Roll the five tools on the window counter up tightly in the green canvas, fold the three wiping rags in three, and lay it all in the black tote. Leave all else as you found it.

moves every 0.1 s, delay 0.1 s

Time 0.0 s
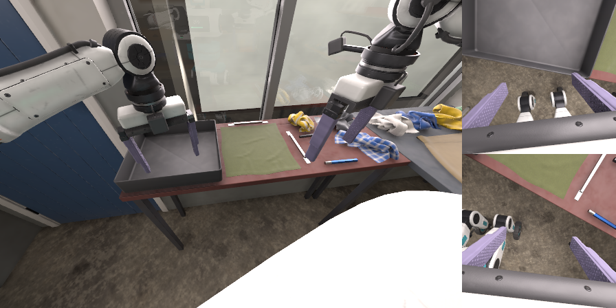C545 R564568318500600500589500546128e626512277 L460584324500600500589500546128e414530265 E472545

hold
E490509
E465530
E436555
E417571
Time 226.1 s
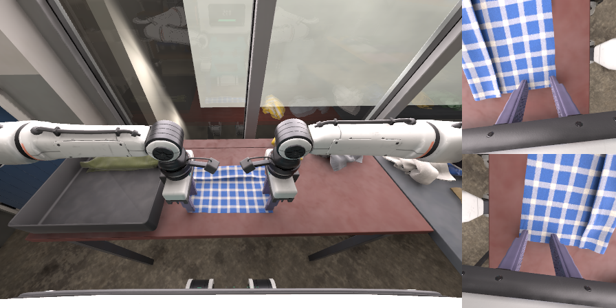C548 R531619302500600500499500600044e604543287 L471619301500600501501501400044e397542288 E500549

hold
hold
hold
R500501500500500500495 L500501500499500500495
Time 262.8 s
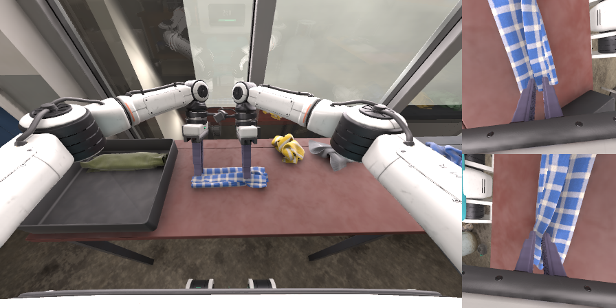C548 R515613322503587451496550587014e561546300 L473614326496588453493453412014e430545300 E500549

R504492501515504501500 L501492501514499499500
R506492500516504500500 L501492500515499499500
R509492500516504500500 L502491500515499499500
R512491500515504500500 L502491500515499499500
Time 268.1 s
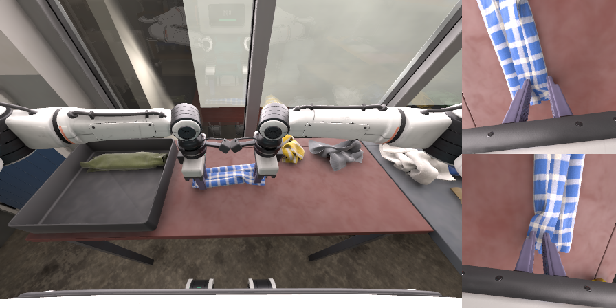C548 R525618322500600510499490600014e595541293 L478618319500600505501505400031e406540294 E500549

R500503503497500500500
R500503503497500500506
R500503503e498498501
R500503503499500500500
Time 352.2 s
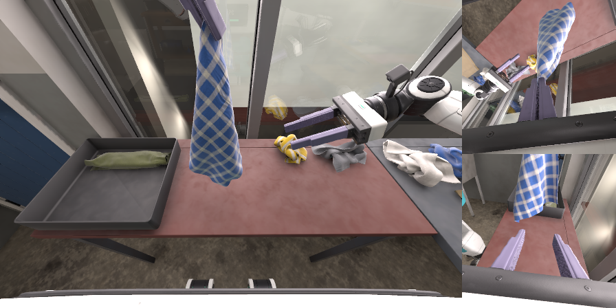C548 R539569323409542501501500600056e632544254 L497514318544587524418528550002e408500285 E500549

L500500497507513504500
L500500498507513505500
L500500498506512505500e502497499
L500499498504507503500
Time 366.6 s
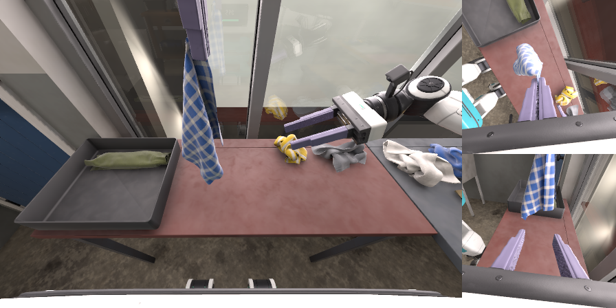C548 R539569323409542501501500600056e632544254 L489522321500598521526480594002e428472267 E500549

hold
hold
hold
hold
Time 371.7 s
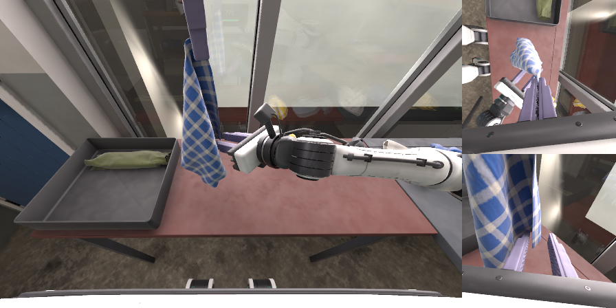C548 R493580332438546564572500569036e609555281 L489522321500598521478480595002e430470263 E500549

hold
hold
hold
hold
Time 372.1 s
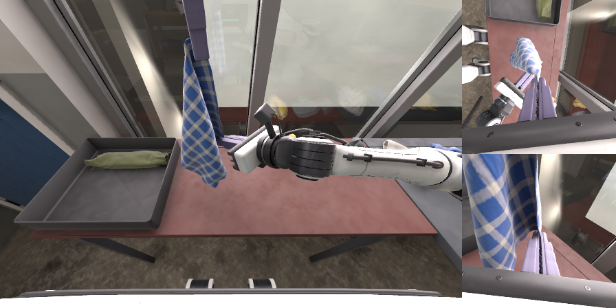C548 R493580332438546564572500569002e609555281 L489522321500598521478480595002e430470263 E500549

hold
hold
hold
hold
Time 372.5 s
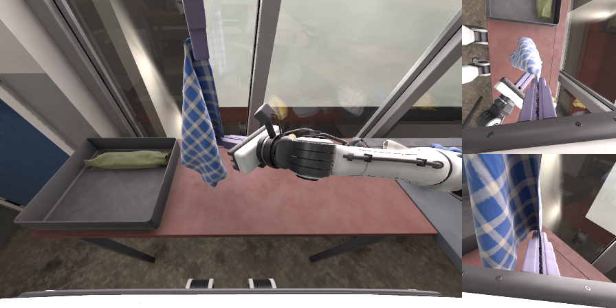C548 R493580332438546564572500569002e609555281 L489522321500598521478480595002e430470263 E500549

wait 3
R507500498499496498500 L499500499500500498500
R514499495497491495500 L499500499500501497500
R516496493496489495500 L499499498500502496500
R517495493496490495500 L499500497500502496500
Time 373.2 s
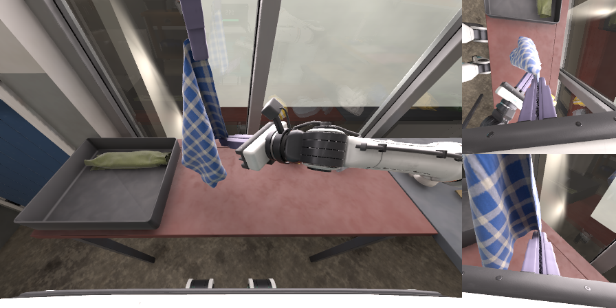C548 R496579331435550558566499575002e613551279 L489522321504598521479480596002e428470263 E500549

R517495492496490495500 L498501496500502496500
R517494491496489494500 L498501496500502496500e487500495
R517493491496489495500 L497500495500502495500e486500494
R518493490496490494500 L497500495500502495500
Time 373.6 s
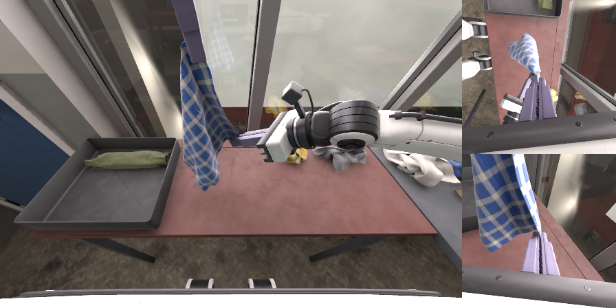C548 R504577327432558544554499584002e620540273 L488522319511597521481481596002e422471262 E500549

R518491488496490492500 L497501494500503495500
R519489486496488490500 L497501493499503494500
R520487484496488489500 L496501491499503493500
R521485482496488489500 L495502490500504492500
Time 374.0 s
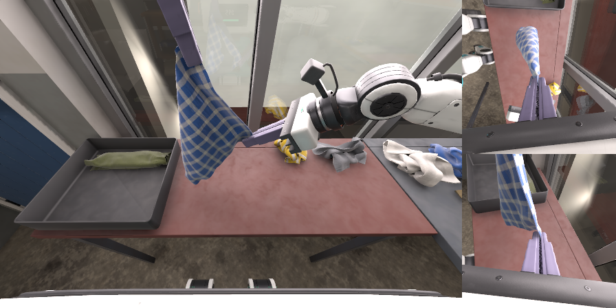C548 R513572322434569530539498592002e624533268 L487523316520596520484483597002e415472260 E500549

R521484482496488489500 L495502488500504492500
R520483481496488489500e499484499 L496502488499503493500
R519484481496488489500 L496502487499503493500
R518486482496489488500 L496503486499504493500
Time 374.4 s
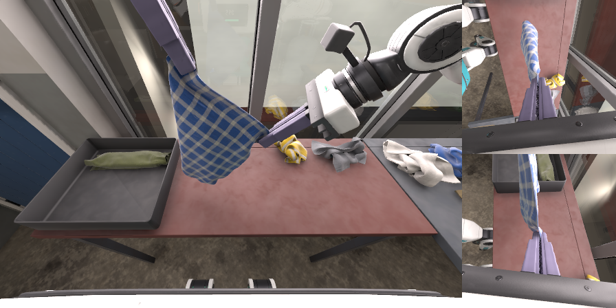C548 R522565314442580515522498597002e625527267 L485524311532593518487485598002e404476258 E500549

R516487482497492488500 L496505486499504492500
R515487482498494488500 L496508486498504492500
R514487482499495489500 L496511485498504493500
R513487482499495489500 L496513484498503493500
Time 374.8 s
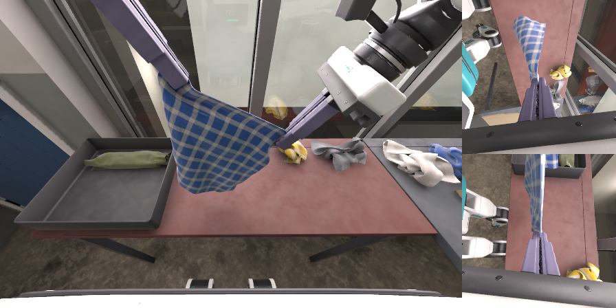C548 R529559305456589505511499599002e623521268 L483526305544589514492488599002e393483255 E500549

R512488481499495488500 L497515483499503493500
R511489483499496488500 L497516483499504493500e479518490
R509492484499496488500 L497516485498504493500
R507495486499496489500 L497514487498503493500
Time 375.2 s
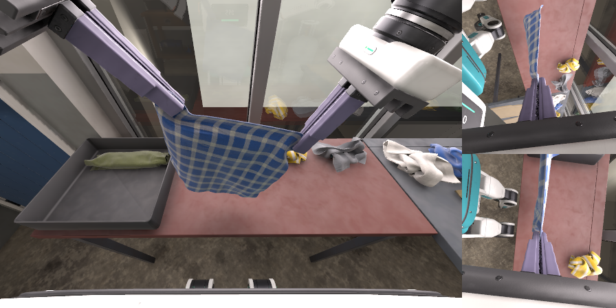C548 R534553298471596502504499600002e619515270 L482533298554583510496490599002e384491252 E500549

R504498488499497492500 L497513489498503495500
R503500489499499495500 L497513489498502497500
R503500490500500496500e498492498 L498512490497501498500
R502500490500500497500 L498512490497500498500
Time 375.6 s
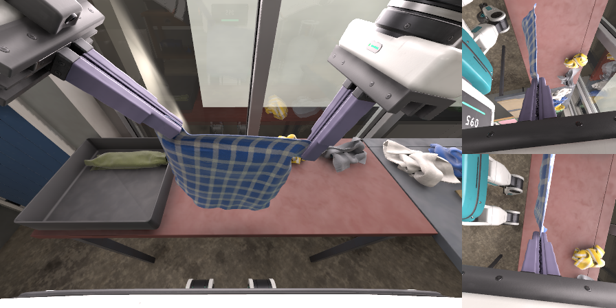C548 R535553292482598500501500600002e616510272 L481539292561579506499493600002e377499250 E500549

R501500491500499497500 L497512491498501498500
R502500492500500496500 L498512492498501498500
R502500493500500496500 L498512493497501498500
R501500493500500497500 L498511493498501498500
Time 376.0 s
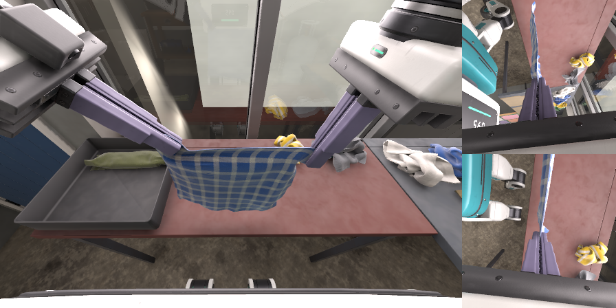C548 R536552288488599500501500600002e614507272 L481544289564577503500497600002e374504248 E500549

R501500494500500497500 L498511494498501498500
R501500496500500497500 L498511495498500498500
R501500498 L498507498
R501500499499500499500 L498502499499500501500
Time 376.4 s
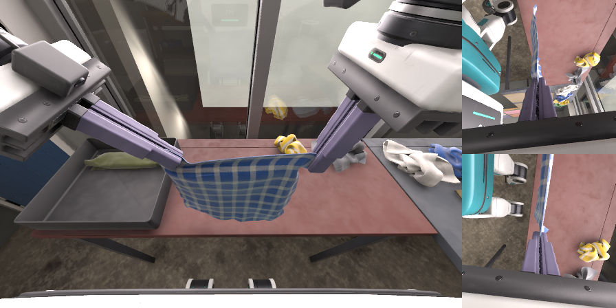C548 R536552286493600501501499600002e612505273 L480549286568574500500500600002e371509247 E500549

hold
hold
hold
hold
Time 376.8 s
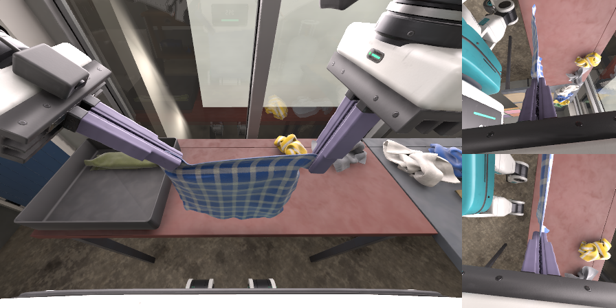C548 R536552286494600500501500600002e612505273 L480549286568574500500500600002e371509247 E500549

hold
hold
hold
hold
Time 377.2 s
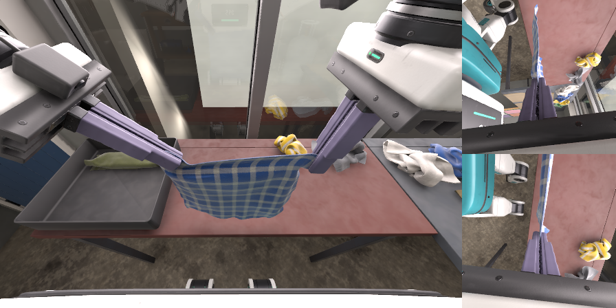C548 R536552286494600500501500600002e612505273 L480549286568574500500500600002e371509247 E500549

hold
hold
R500501500 L498502501
R500505500 L498506501
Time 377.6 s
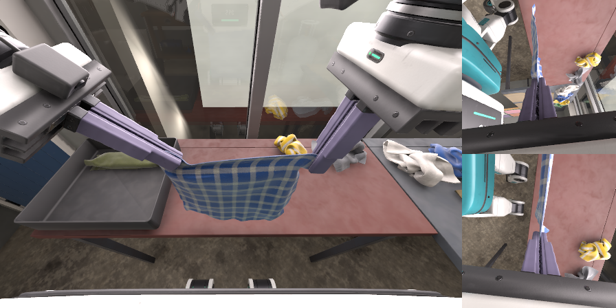C548 R536552286494600500501500600002e612505273 L480549286568574500500500600002e371509247 E500549

R501510499 L498511500
R501513499500500500500 L499514499
R501514500500500499500 L499515499e499501499
R501515500 L498516500
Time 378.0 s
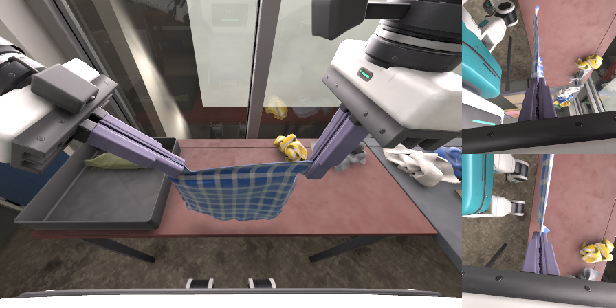C548 R536557285494600500501500600002e612506273 L480553285568574500500500600002e371511247 E500549

R501516500 L498517501
R501518503499500500500 L498519504499501502500
R500519506 L498520507498501503500
R500520510498500500500e501509504 L498521510498501503500
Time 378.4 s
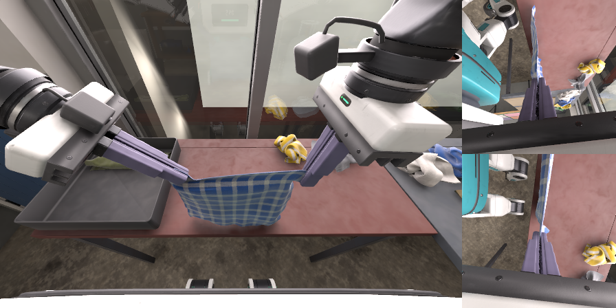C548 R536564286495600499501501600002e613509275 L480561286567574498501501600002e370512248 E500549

R501521513498499500500e501509504 L498522512498500503500
R501522515498500500500 L498523515498500503500
R501523517 L498524518
R501523520499500501500 L498525520499501503500e507506519
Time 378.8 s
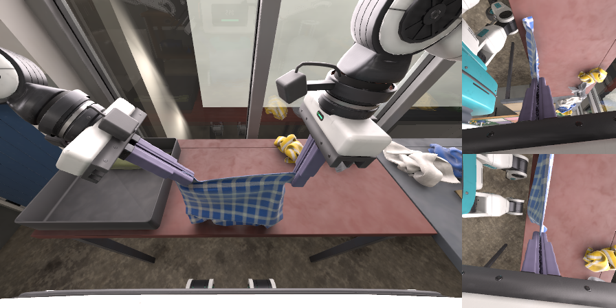C548 R536573292495600496501504600002e612514277 L480570292565576495502504600002e373512254 E500549

R500523522499500501500 L497524523499501503500
R501524524499500500500 L498524524498500503500
R501524525499500500500 L498524525
R501523525499500500500 L498524526499501503500
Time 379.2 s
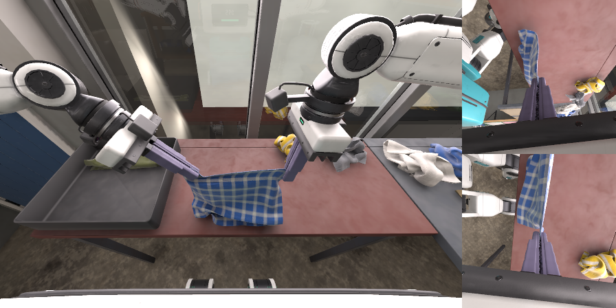C548 R536583301495600493500507600002e611519280 L480580301564577493503507600002e376514262 E500549

R501523526499500500500e495510507 L497524527
R501522527499500501500e493507507 L498523527499500502500
R501522528499500500500e492510508 L498523528499500503500
R501521529499500500500e490512509 L498522529499500503500
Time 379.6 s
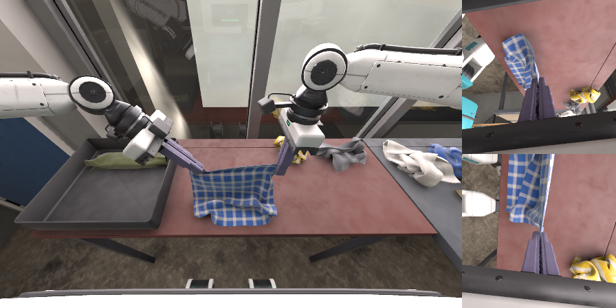C548 R536593312495599491500509600002e607524284 L480590312563578491504509600002e381517271 E500549

R502521529499500500500e489510509 L498521529499500503500
R502519529499500500500 L497519528499500502500
R502517528 L497518528499501502500
R501517528499500500500 L498517529498501503500
